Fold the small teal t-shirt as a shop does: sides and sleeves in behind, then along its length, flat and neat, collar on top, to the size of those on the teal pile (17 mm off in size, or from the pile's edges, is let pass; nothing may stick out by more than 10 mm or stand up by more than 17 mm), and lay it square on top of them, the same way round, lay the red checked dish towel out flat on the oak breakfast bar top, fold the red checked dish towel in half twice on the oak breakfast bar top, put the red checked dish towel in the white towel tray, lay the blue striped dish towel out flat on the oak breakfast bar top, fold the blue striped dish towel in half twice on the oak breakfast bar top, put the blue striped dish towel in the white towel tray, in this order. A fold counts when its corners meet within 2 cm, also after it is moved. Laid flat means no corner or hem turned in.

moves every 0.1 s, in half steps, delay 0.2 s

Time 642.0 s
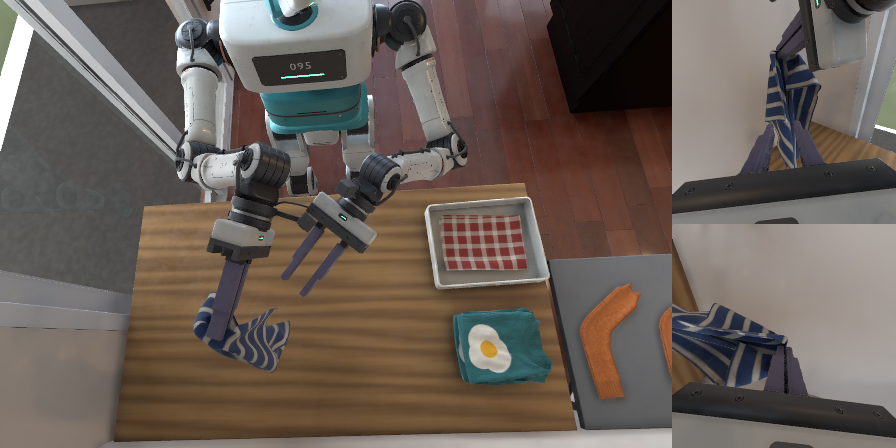C572 R445641249471526408492403475002e414673339 L468672272438525426423497563036e553705358

L472512474500500500496
L474510475
L478508476
L481508478500498500496
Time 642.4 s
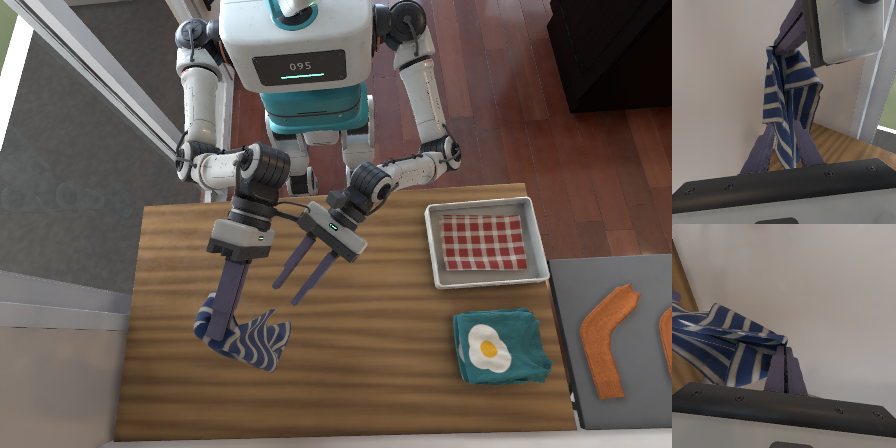C572 R445641249471526408492403475002e414673339 L463674268438525426423496563032e549705356

L481508480
L483508479500500500496
L483508479500500500496
L483506481
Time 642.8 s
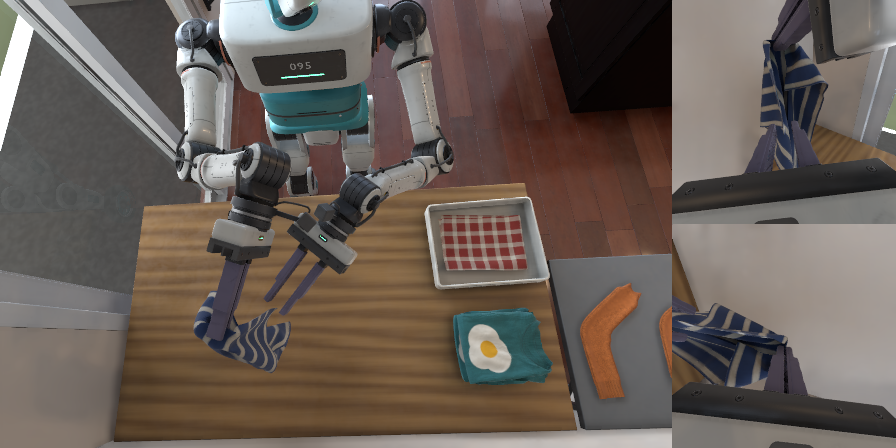C572 R445641249471526408492403475002e414673339 L458676262438525426422496563028e544704354

L491504488
hold
hold
L500500500500500500496
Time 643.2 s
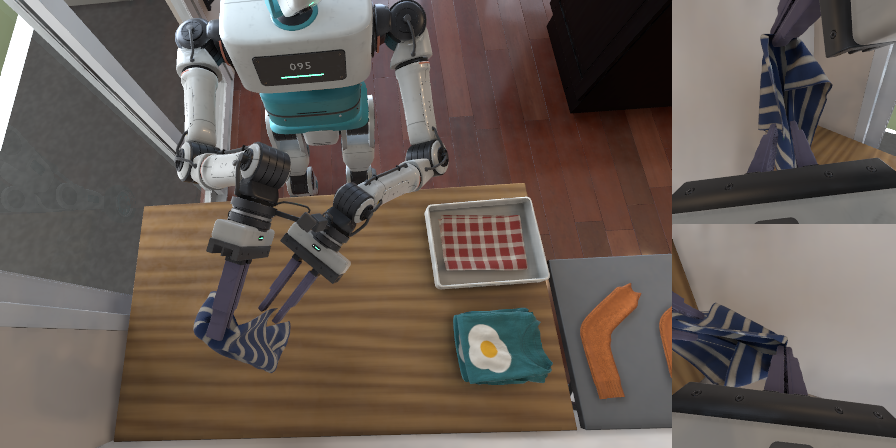C572 R445641249471526408492403475002e414673339 L455677259438525425422496563024e541703353

L500500500
L500500500500500500496
hold
L500500500500500500496
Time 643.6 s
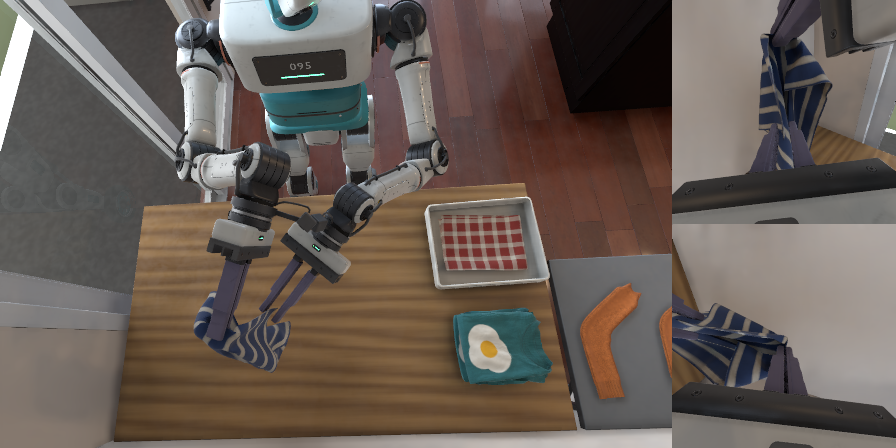C572 R445641249471526408492403475002e414673339 L455677259438525425422496563016e541703353

hold
hold
hold
L500498500500500500497
L500498500500500500497
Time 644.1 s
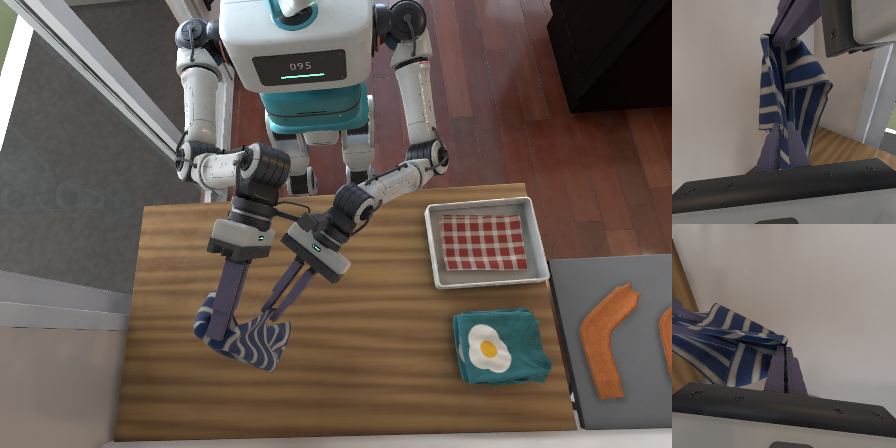C572 R445641249471526408492403475002e414673339 L455677259438525425422496563012e541703353

L500500500500500500497
hold
L500500500500500500497
hold
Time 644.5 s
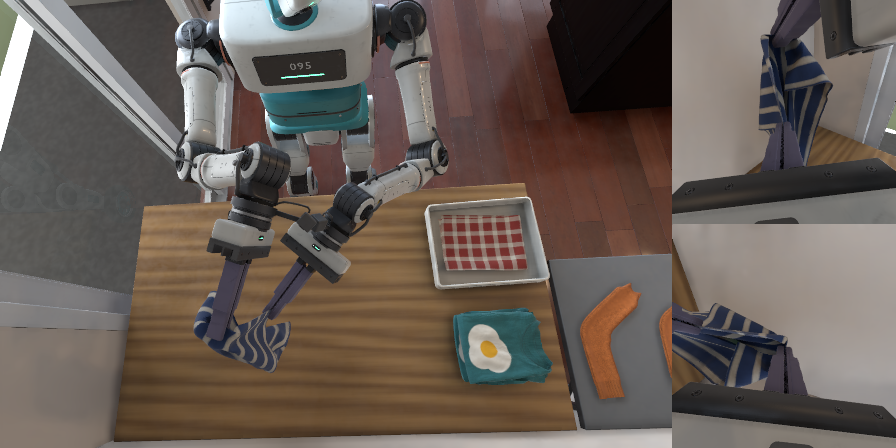C572 R445641249471526408492403475002e414673339 L455677259438525425422496563002e541703353

hold
L500500500500500500505
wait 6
R500500500500496500500 L515490501493498489500
R500500502500492500500 L531482503485498479500
R498500502500490500500 L538478504484498475500
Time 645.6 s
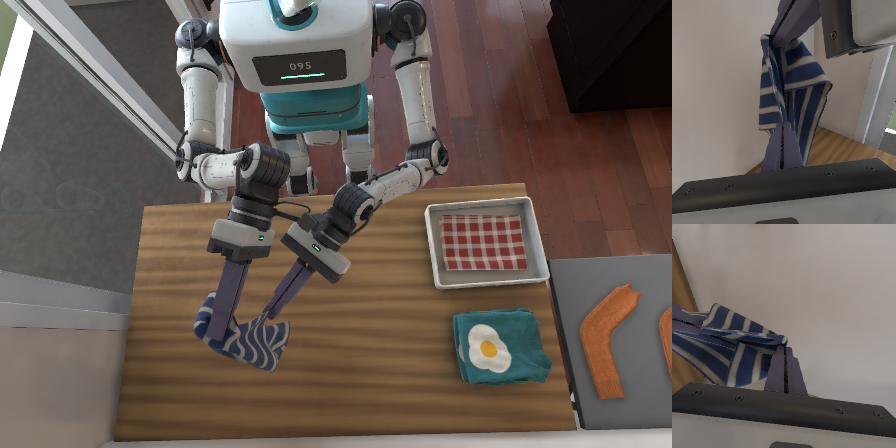C572 R445641249471526408493403475002e414673339 L456677259439525425422498563002e541703353

R498500502500490500500 L537476502485496477500
R500500500500492498500 L535478500484496475500
R500500500500492500500 L535478500484496475500
R500500502500490500500 L537478502484496475500
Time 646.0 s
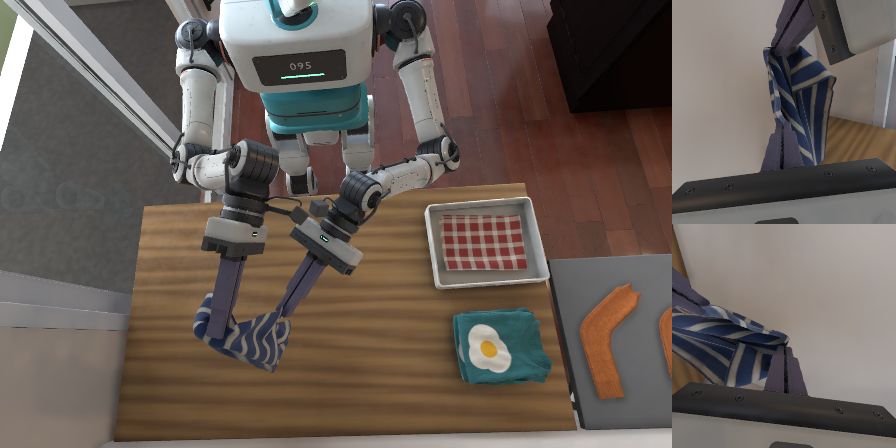C572 R445641250478526406494403475002e411675339 L464672260445526420422520560002e547699352

R500500502500490500500 L535478502482498475500
R498500502500490500500 L535478502484498475500
R500498502500490500500 L535478502485496477500
R500500500500490500500 L535476502485496477500
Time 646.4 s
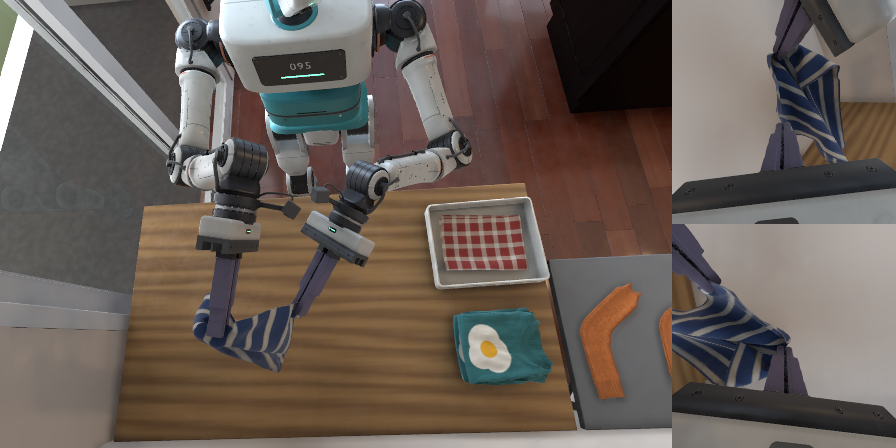C572 R445641250486526404496403475002e407677339 L473667260453525415428545553002e554694353

R500500502500490500500 L535478502482496475500
R498500502500490500500 L535478502482496475500
R498500502500492500500 L535478500484496475500
R502504502500490500500 L526476498488496474500
